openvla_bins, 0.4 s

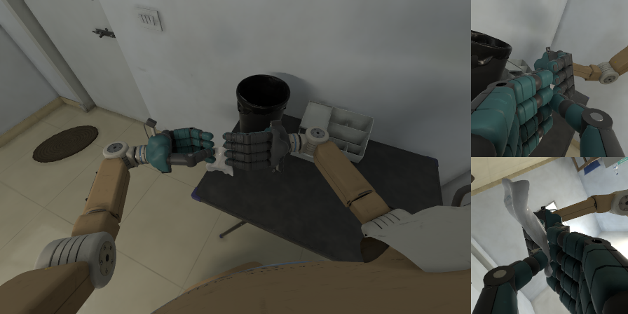R -10 -28 648, -99 9 -6, 9 39 -91, 0, tips 0 -14 179, 43 6 185, 14 6 185, -14 6 185, -43 6 185. L -93 -23 653, 100 -8 6, 9 53 -84, 0, tips 0 13 181, 43 -5 184, 14 -5 184, -14 -6 184, -43 -5 184. Camera 1488, 0 -58 -81

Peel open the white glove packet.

128 128 128 128 128 128 1 128 128 128 128 128 128 128 128 128 128 128 128 128 128 128 121 129 126 128 128 128 0 128 128 128 128 128 128 128 128 128 128 128 128 128 128 128
